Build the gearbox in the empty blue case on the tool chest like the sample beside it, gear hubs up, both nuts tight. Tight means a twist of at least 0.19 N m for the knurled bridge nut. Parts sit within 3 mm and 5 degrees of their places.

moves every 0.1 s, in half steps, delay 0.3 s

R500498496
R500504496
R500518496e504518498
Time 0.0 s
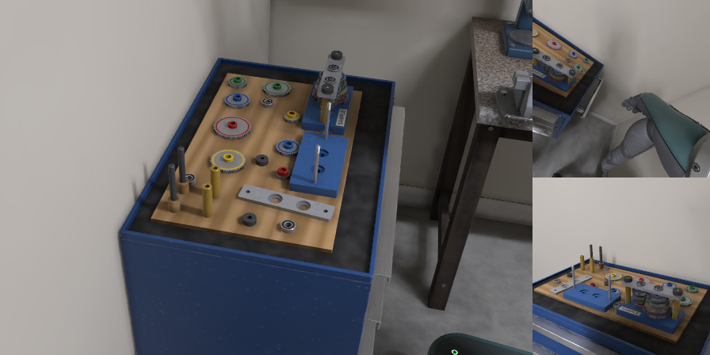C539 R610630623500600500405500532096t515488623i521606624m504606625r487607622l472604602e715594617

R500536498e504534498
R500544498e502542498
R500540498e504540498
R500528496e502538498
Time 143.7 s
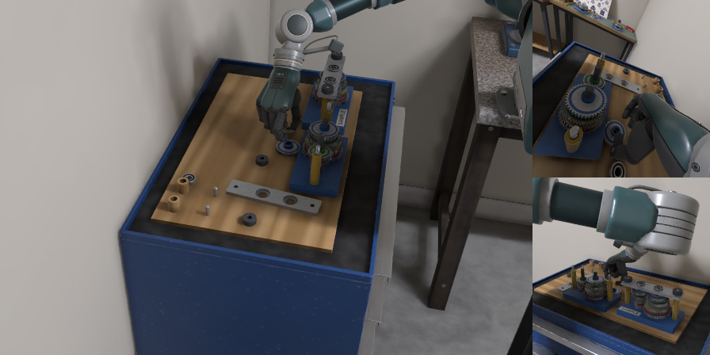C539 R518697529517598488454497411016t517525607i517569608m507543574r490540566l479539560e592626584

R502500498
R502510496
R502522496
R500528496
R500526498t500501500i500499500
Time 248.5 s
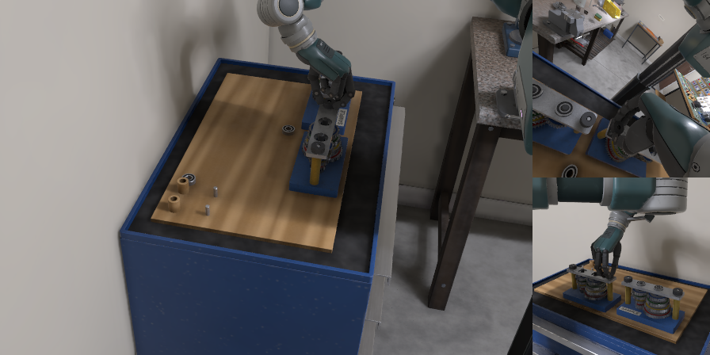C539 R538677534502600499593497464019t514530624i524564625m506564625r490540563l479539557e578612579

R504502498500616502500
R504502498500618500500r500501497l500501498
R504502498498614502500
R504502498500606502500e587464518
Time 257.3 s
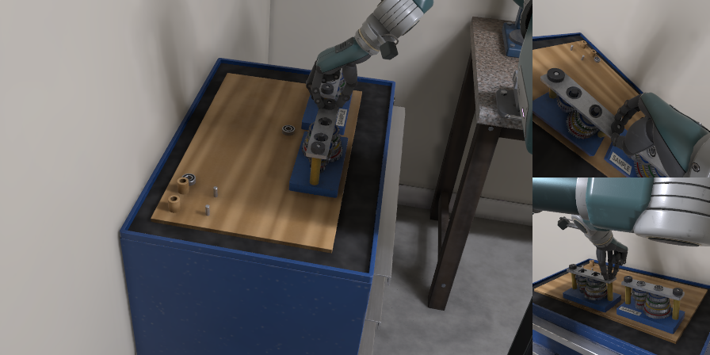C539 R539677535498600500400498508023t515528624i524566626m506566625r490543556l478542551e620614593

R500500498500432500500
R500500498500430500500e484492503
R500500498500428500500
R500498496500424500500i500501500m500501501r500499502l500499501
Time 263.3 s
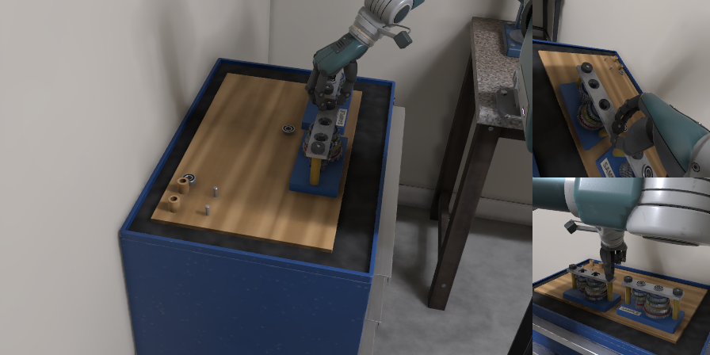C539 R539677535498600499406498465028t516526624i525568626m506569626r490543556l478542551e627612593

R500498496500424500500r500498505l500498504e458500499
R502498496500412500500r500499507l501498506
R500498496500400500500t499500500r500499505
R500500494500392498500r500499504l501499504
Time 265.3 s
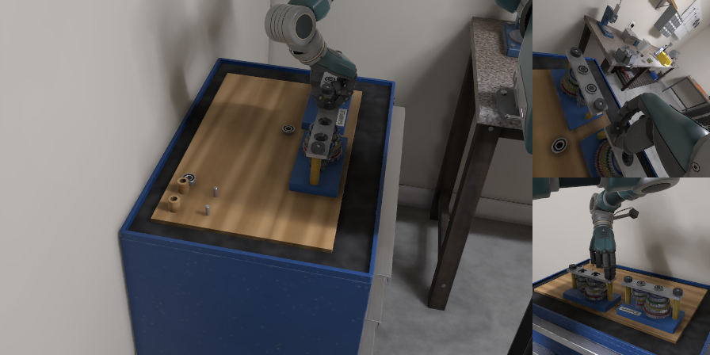C539 R539677534502600501592498539021t515527625i524563626m506563626r490540566l479539559e570602572

R504500498498616500500t503520494i498490497m499491496r500500497l501501497
R504500498498616502500m500490496r500500497l501500497
R504500498500616502500t504519494
R504500498500616502500r500500497l500500498
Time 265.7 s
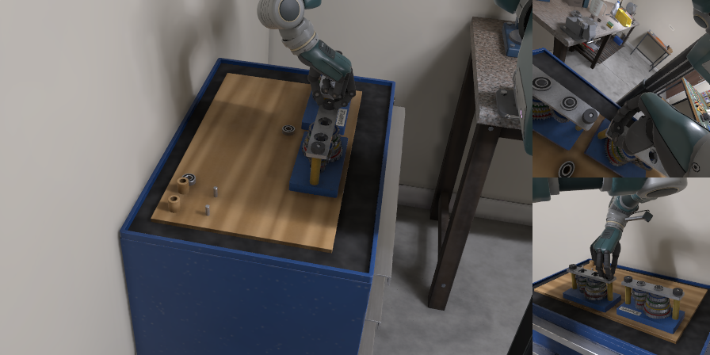C539 R538677534502600500599498486018t514529624i524562625m506563625r490540563l479539557e575603576

R504502498498616502500e597508541
R504502498498616502500
R504502498500614502500r499501498l500501498
R504502498500608502500
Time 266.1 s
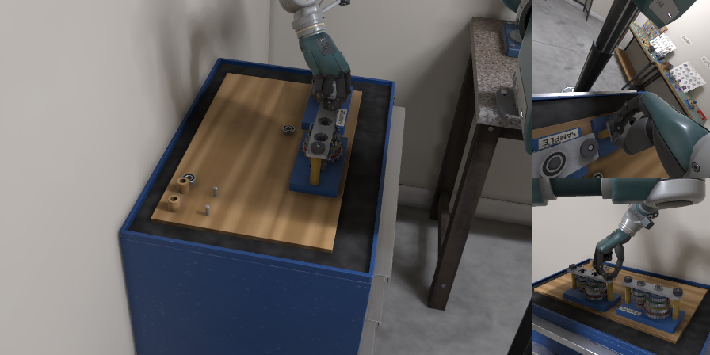C539 R539677534501600498547498412018t514529624i524562625m506563625r491540559l479539554e591607586

R504502500500602502500e589500512
R504502500500592502500r500501499l500501499
R504502498500580502500
R504502498500570502500
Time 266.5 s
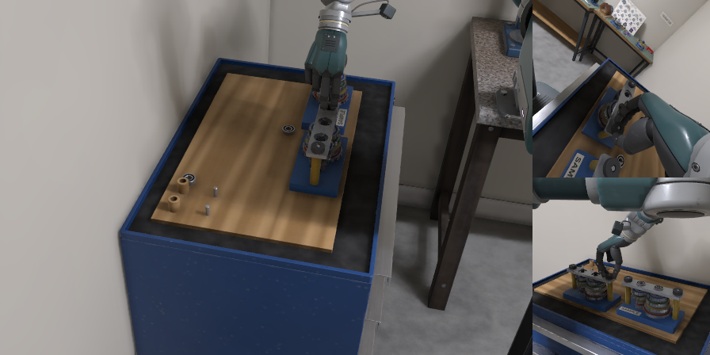C539 R539677534499600497479497402018t514530624i524562625m506563625r490541557l479540552e612607592

R504502498502566500500r500502499l500501500
R504502498502566500500
R504502496502566500500
R504500496500566502500e502514498
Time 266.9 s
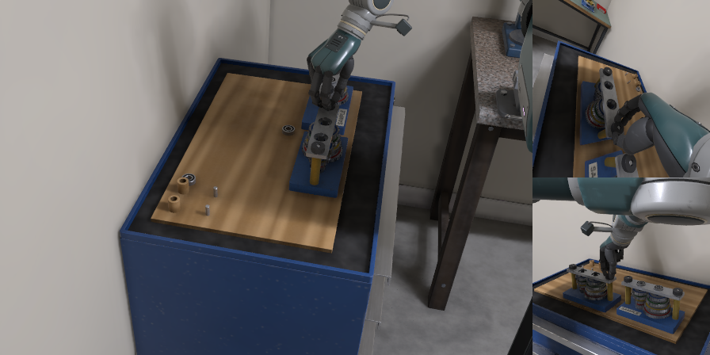C539 R539677535497600497424496435018t515530624i524563625m506564625r490542556l478541551e624607593

R504500496502572500500
R504500496502582500500
R502500496502592502500
R502498496502602502500e413548488
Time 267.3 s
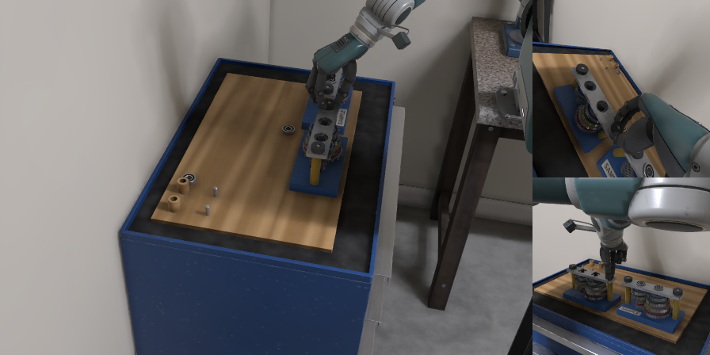C539 R539677535497600498403496477018t515530624i524563626m506564625r490543556l478542551e626609593

R502498496502602502500
R502498498502572502500
R504498498502530500500
hold
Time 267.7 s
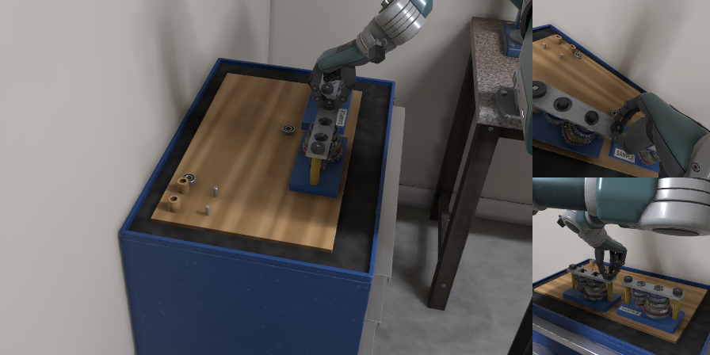C539 R539677534497600500409497541018t515531624i524563626m506564625r490543556l478542551e613613592

hold
R504498498502490500500t504514496i498492497m499492497
R504496498502478500500t501505499i499497499m500497499
R504496498500470500500t500499500i500501500m500501500
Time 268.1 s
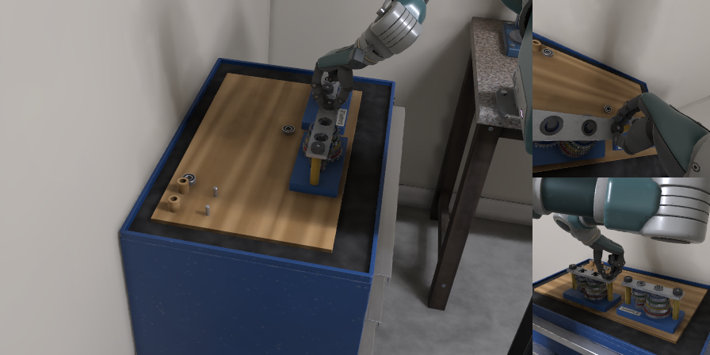C539 R539677534497600501420497560018t513530624i524562625m506564625r490543556l478542551e603618589

R504498500498462502500t499499500i500501500m500502500
R504498498496446502500t499498500i500501500m500502500
R504500498494432502500t499498500i500502500m500503500
R504500498492424501500t499496500i500503500m500504500
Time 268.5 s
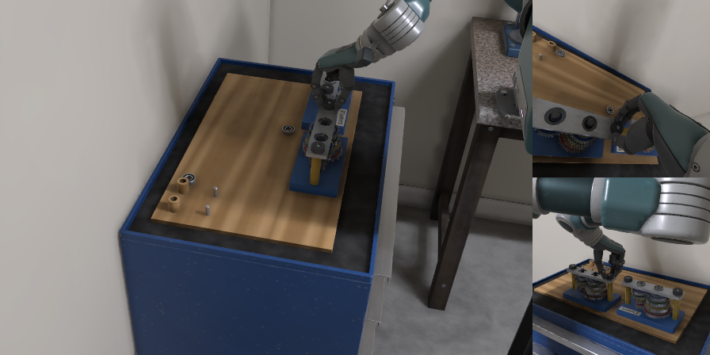C539 R539677534496600501412496547021t514529624i524564626m506565626r490543556l478542551e607617591

R504500498492420503500t500497500
R502500498492424503500i499501499
R500498498492432501500
R498498498492436501500
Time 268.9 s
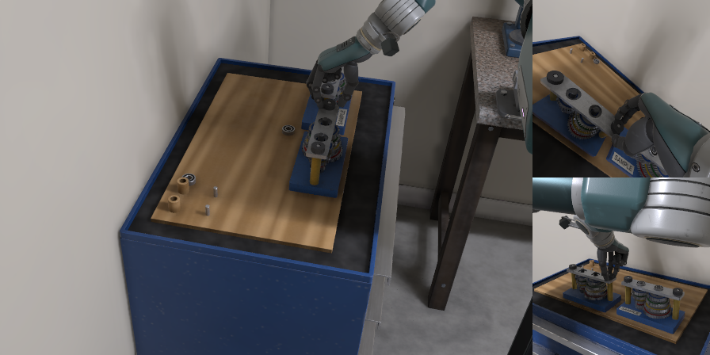C539 R540677535497600495400497502028t513526624i525568626m506569626r490543556l478542551e623613593

R498498498492438499500
R498498498492438499500
R500500498492434497500i500501501r500499502l500499501e466500502
R500500496492426495500t501500500i500501500l500500503
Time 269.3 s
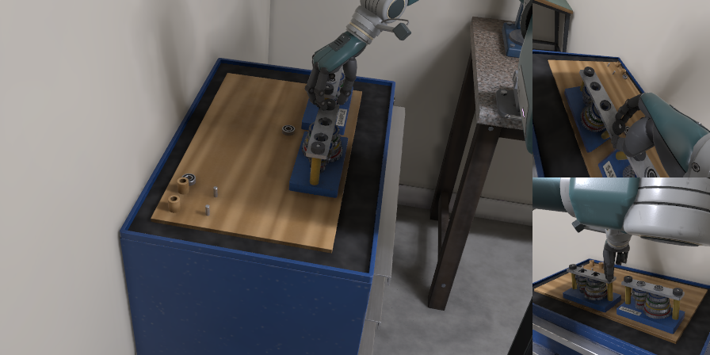C539 R539677535500599489411495455029t513525624i524569625m506570626r490543556l478542551e629612593

R500500496492416493500r500497504l501498505
R498500494494410494500
R498500494495410492500r500499503
R500498494497418492500e405508477
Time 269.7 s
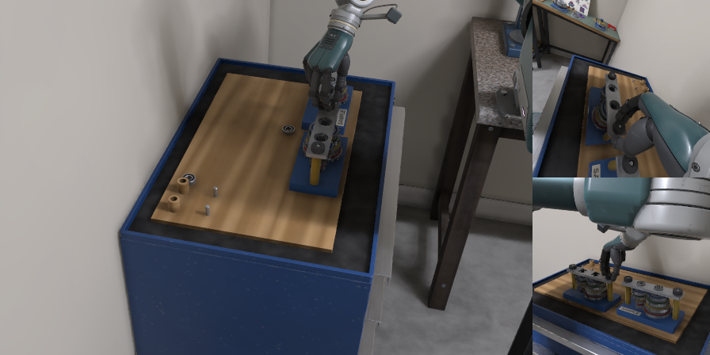C539 R539677535509599486443493418029t514525624i524570625m506569625r490542558l478542553e621612593

R502498494499428492500m501501500
R502498496500444494500r500500501
R502500496500462496500r500500502l500500501
R502500498500480498500t501499500l500500502
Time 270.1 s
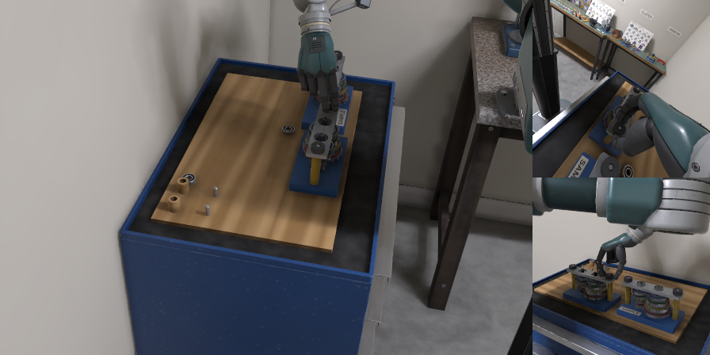C539 R539677535520598490493491401029t514525624i524570625m506569625r490541561l479540556e602615590

Rm499500500r500500502
Rr500500502
Rr500500502l500500501
Rr500500502
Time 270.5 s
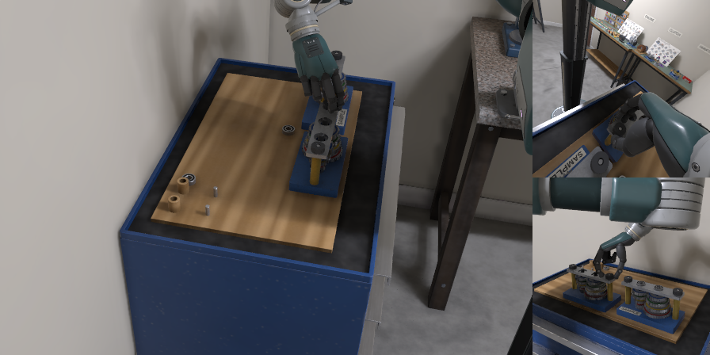C539 R539677535524597496523491403030t515525624i524570625m507570625r490541563l478540557e592616586

R498498496
Rt500502500i500498500m500497500r500500501l501499501
R498496498t500507500i500493500m500492500
Rt500511500i500489500m500488500
Rt500511500i500489500m500490500
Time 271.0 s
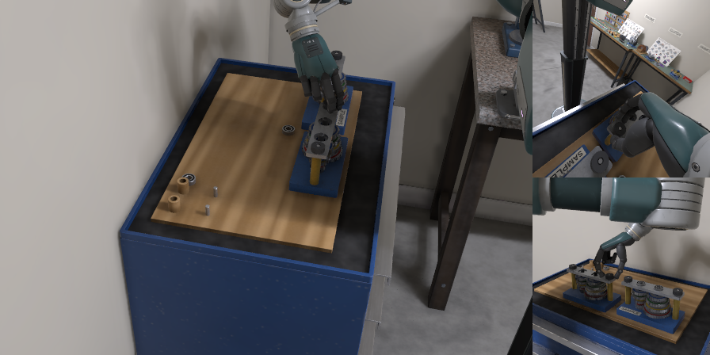C539 R539677535524597496523491403031t515524624i524570625m506570625r490540565l478540559e592616586

Rt501508497i499499499m500496497r500500499l500500499
R502500498502500500500t502524490i498493496m500489493r500500497l500500498
R502502498t504535483i497489494m499484490l500500497
Rt502526489i498490496m499486493r500500497
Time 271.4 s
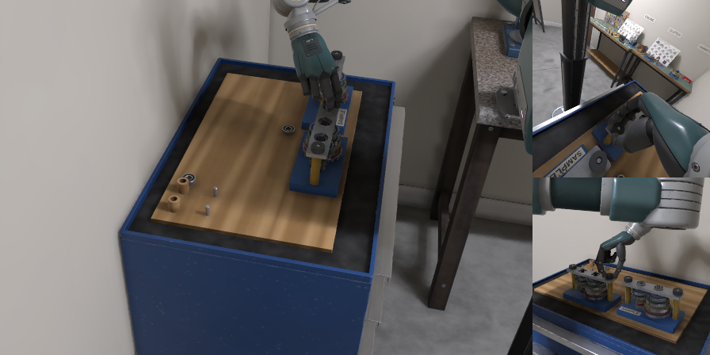C539 R538677535524597496523491403019t515529625i524562626m506564627r490540566l479539560e592616586

Rt502527489i498488496m499483493r500500497l501501497
Rt502528489i499486496m500482493
R502500496500506502500t502528489i499487496m500483493r500500497l501501498
R502502496500532502500t502527489i499489496m500484493r500500497l500500498
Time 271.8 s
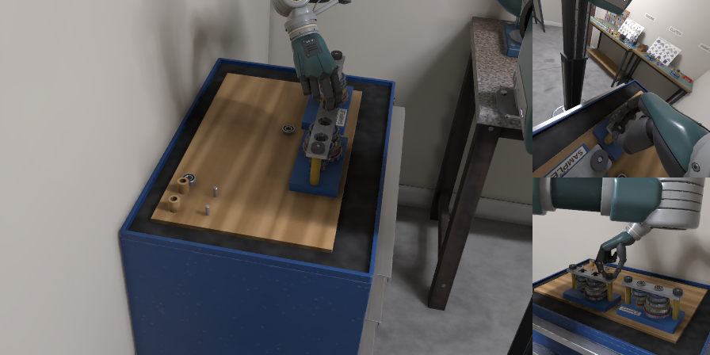C539 R539677535524597497523491403017t516531623i523562624m505565625r490540562l479539557e592616586

R502502498500560500500t502530487i498489496m500484492l500500498
R504502498500576500500t504534484i497487495m500482491r499501497l500500498e576492525
R502502498500580502500t506537482i497486495m499479490l500501498
R502502498500582502500t509539481m498477489
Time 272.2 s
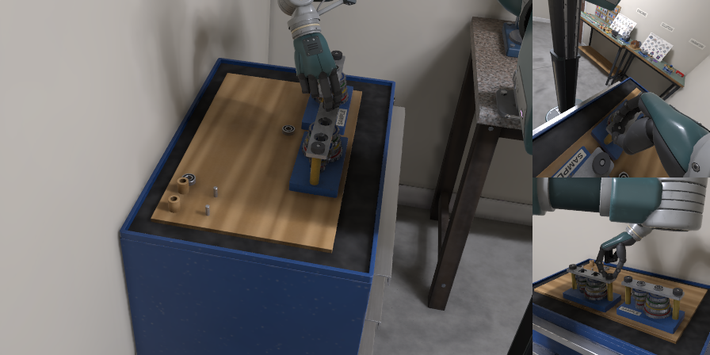C539 R539677535523597493509491401017t514530624i524560624m506564625r491540559l479540554e594616587

R502504498500576502500i498489496m498476488r500501499l500501499
R500504496500550500500t513538481i497490496r500502499
hold
Rt515536481i496488495
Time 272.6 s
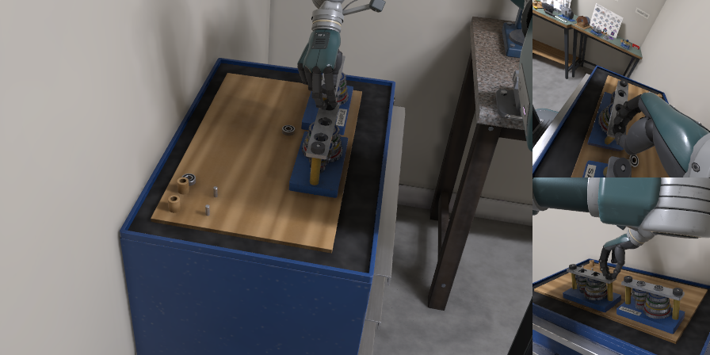C539 R539676535518597483461491408014t509532623i524557623m504565626r490541557l479541552e611614592

hold
R496504494500500500500t512528488i497491496m506484492
R496504494502490500500t504510497i499497499m503494498
R496502494502480500500t499500500i500501500m499500500
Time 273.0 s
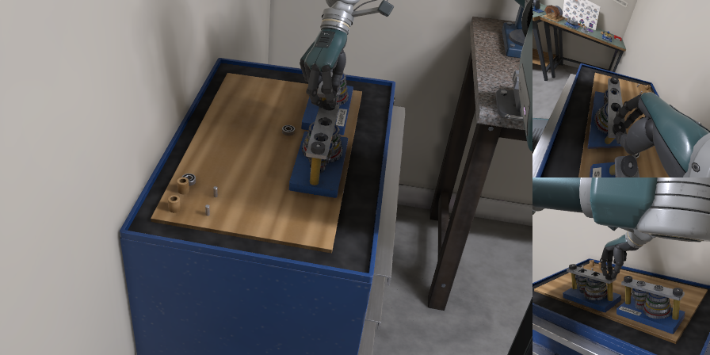C539 R539676535514597479443490419011t508533623i524557623m499562625r490543556l478541551e618613593

R498502494502472500500t499499500m498501500
R500502494500464500500t499500499i500503500m498503500
R500502494502448500500t499500499i500504501e445500490
R500502496502434500500t502496500i501510502m501507500r500499502l500499501
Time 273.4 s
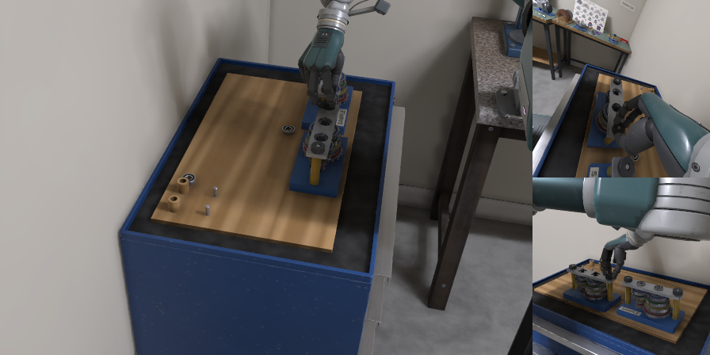C539 R539676535516597480451490414014t509530623i524557623m500562625r490543556l478541551e615614592

R500500496502428500500t505495501i500512502m502505500r500497504l501497503
R502500496500430500500t507495501i500512501m504503500r500498506l500498505
R502498498500446500500t505498501i499504501m505501501r500499504
R502498498500464500500m504500500l500500502
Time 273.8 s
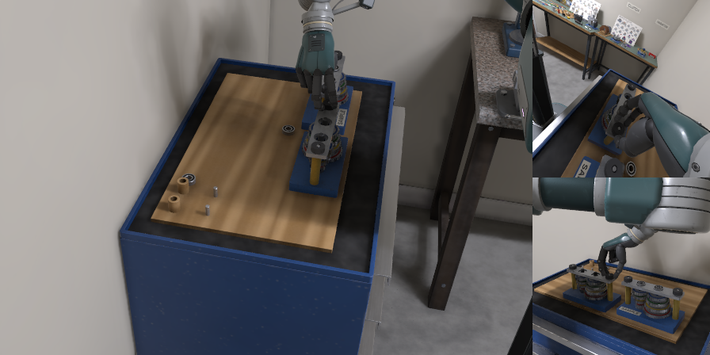C539 R538677534521597488487491401024t509527623i525564624m499567625r490542557l478541552e604614590

R504498498502480500500m503500500r500500502l501500502
Rt500501500m502500500r500500502
Rr500500502
Rr500500502l500500502
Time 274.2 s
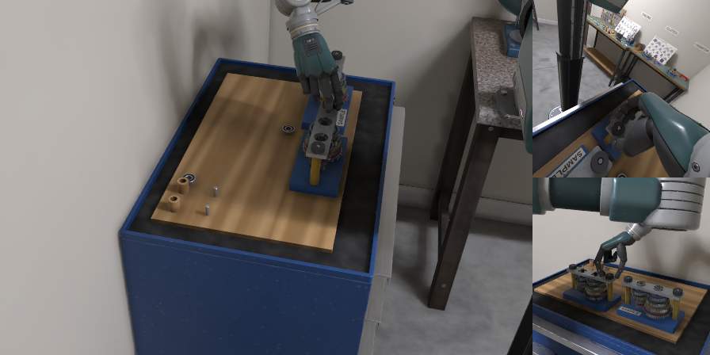C539 R539677535524597496521491403031t515523624i524570626m504569625r490540562l478539556e593616586

Rr500500502
R500500496r500500502
Rt500503500i500496500m500497500
R500498496t500508500i500491500m500491500
Rt500512500i500488500m500488500
Rt501506499i499496499m500497499
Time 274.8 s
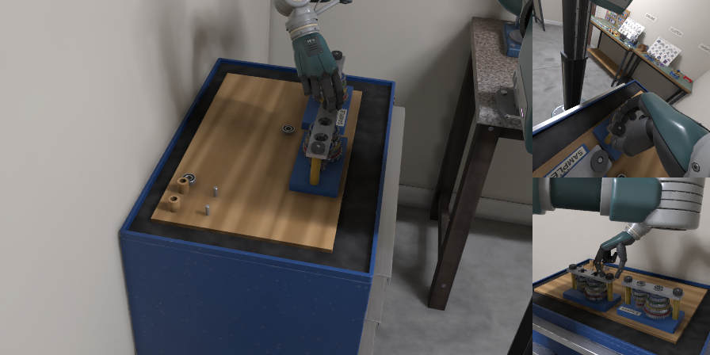C539 R539677535524597497523492403031t515524624i524570626m506569625r490540565l478539559e592616586

Rt502520493i498493497m500491495r500500498l501501499
Rt504535484i497486493m499484490r500500497l501500497
Rt505537482i497483493m499482490
R500500496t503528488i498488495m500485493r500500497l501500497
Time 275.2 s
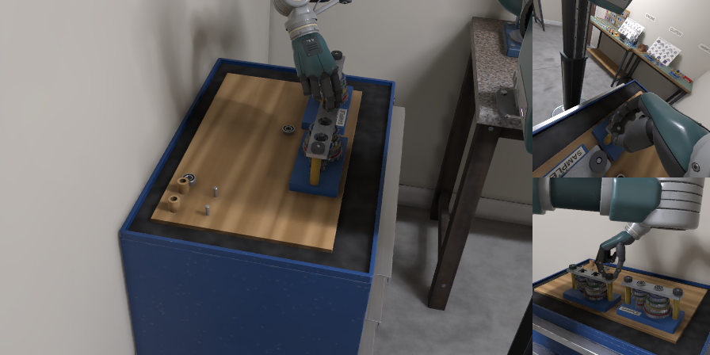C539 R538677535524597497523491403020t515528625i524562626m506564627r490540566l478539559e592616586

R500500496500506500500t502526489r500500497l501501498
R500502496500532500500t502529487i498487495m500484493l501501498
R502502496500560500500t503534484i498485494m499482491r500500497l500500498e562490524
R502502498500576502500t504538481i498484494m499481491l500500498
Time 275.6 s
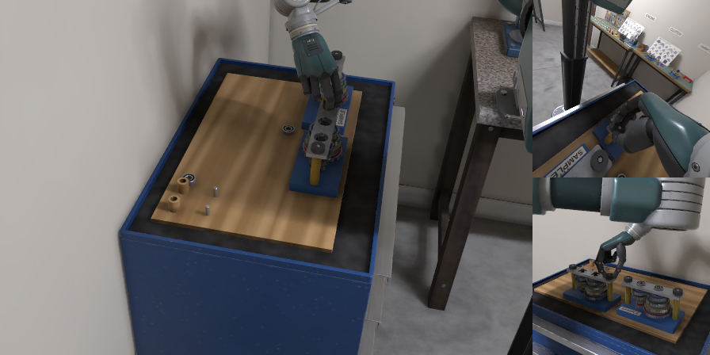C539 R539677535524597497523491403016t516532624i523561625m505565625r490540563l479539556e592616586

R502502498500582502500t507537481m499480490r500501497l500500498
R500502496500582502500t510537481i497487495m498478489l500501498
R500504496500576502500t513536482i497491497m497477488
R498502496500548502500t516536482r499501498
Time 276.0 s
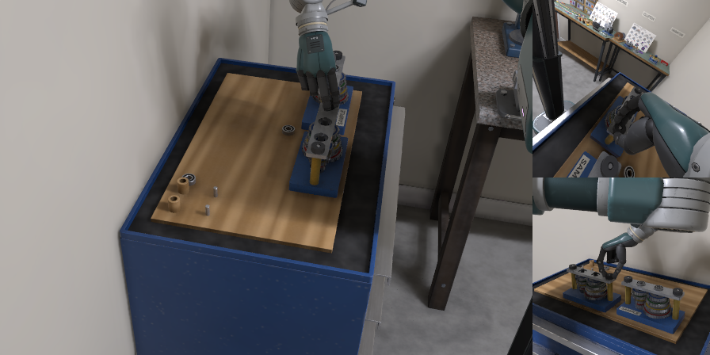C539 R539677535522597489489491401016t510532623i524559624m507566625r490540559l479540554e602615590

R494502496500520502500
R492504495500506500500t518535482r499501499l500501499
hold
hold
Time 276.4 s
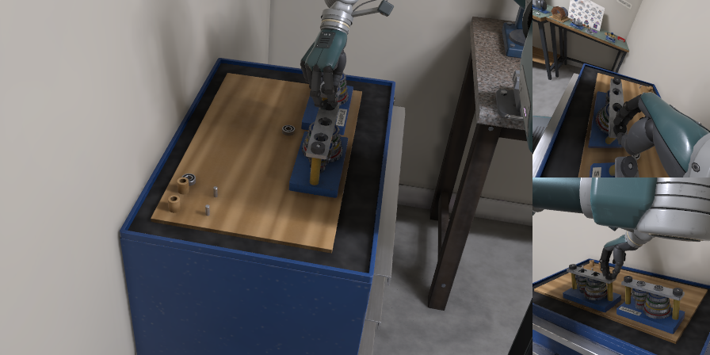C539 R540676535514597480444491418012t506534622i524555623m503566626r490541557l479541552e617613593

R492502495502490502500t511528489i498494498m503481491r500501500
R492502499502478502500t493502500i501500500m501495498
R494502502500472500500t489488504i501502501m500503501r500499500
R496502502500466500500t488488503i501503501m499505501r500499500
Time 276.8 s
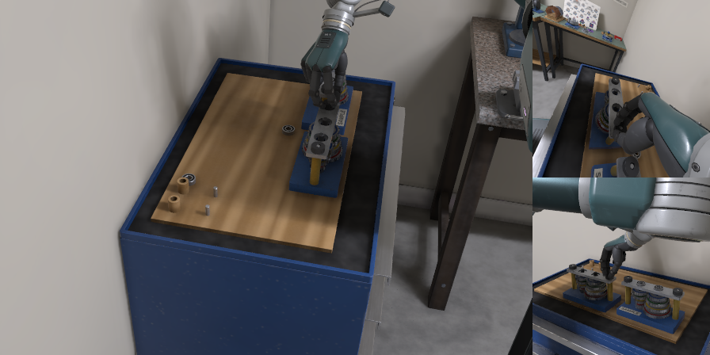C539 R540676534514597479443490419003t522541620i523553622m502564625r490542556l478542551e618613593

R496502504502450502500t488487503i500503500m499506501e447500490
R494504506502434502500t489487503i500503500m499505501
R494504504502428500500t487481502i501507500m500506500r500500501l500499501
R494504500502432500500t486481502i501509501m502504500r500498503l501497503
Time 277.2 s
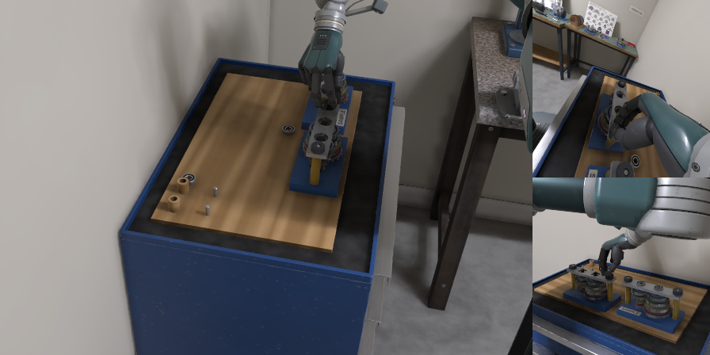C539 R539676533518597482459490409003t524542621i524556623m503565625r490542556l478542551e612615592

R498504498502446500500t486482502i500509502m503501500r500499506l501498505
R502500496500460500500t497494502i500506502m503498500l500499503
Rt503502501i499504501m502498500r500500503l500500502
R504498496502492500500t506505501r500500502l500501503
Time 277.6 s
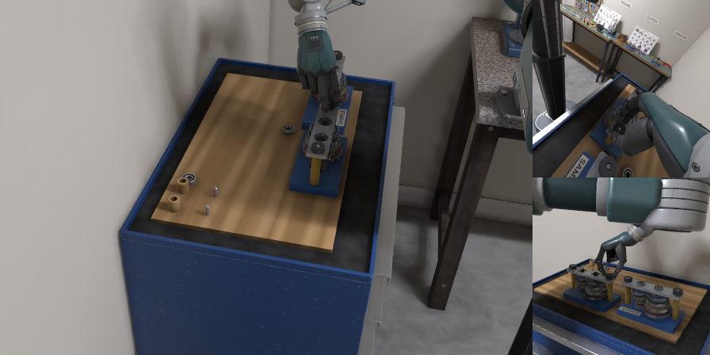C539 R539676535523597491499491400021t517530623i524560623m502571626r490541557l478541551e597615588

Rm501499500r500500502
R502498496500500500500r500500502
Rr500500502l500500502
R502500498r500500502
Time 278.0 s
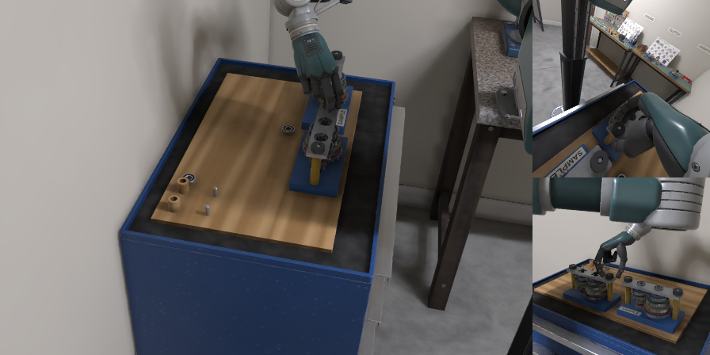C539 R539677535524597497523491403033t512522624i524569625m505570625r490540562l478539556e592616586

R500500496
Rt501504500i500498501m500497500r500500501l501499501
Rt501510500i500493501m500491500
Rt501512500i500488500m500488500
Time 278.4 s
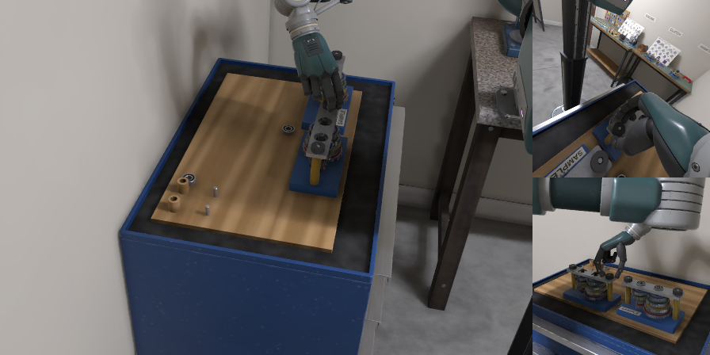C539 R539677535524597497523491403031t514524625i523569625m506569625r490540565l478540559e592616586

Rt500507498i500497499m500497499l500500499
Rt502521492i499493496m500491495r500500498l500500498
Rt504536483i498488494m499484491r500500497l501500497
Rt504538482i498485494m499482491
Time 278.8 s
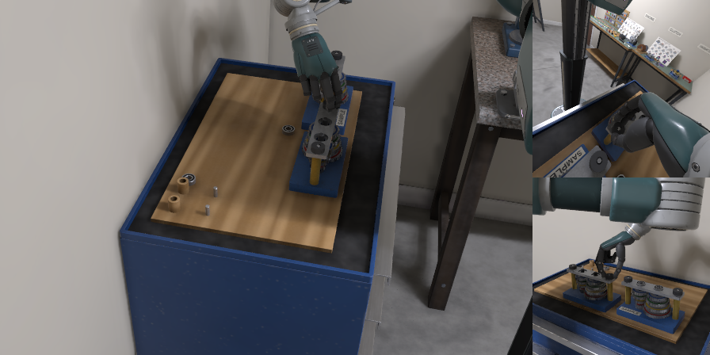C539 R538677534524597497523491403020t515528626i524562626m506564627r490540566l479539560e592616586

R502500496t503529488i498490497m499485493r500500497l501501497
R502500494500504500500t503531486i498489496m499483492r500500497
R502502496500530500500t504535483i498487495m499481490l500500498
R502502496500560500500t505539480i498485494m500480489r500500497l500500498e557492522
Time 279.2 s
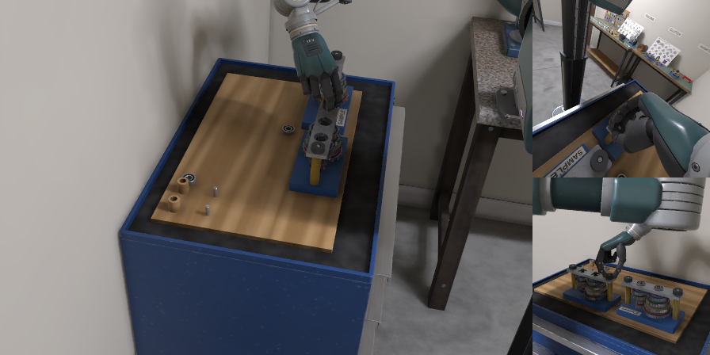C539 R539677535524597497523491403016t516532624i524561624m506565625r490540563l479539557e592616586

R502502496500578500500l500500498
R504502496500582500500i497487495r500501497l500501498
R502504496500582502500i497492497m498478489l500501498
R500502494500576502500t512537481m496476488r500501498l500501498
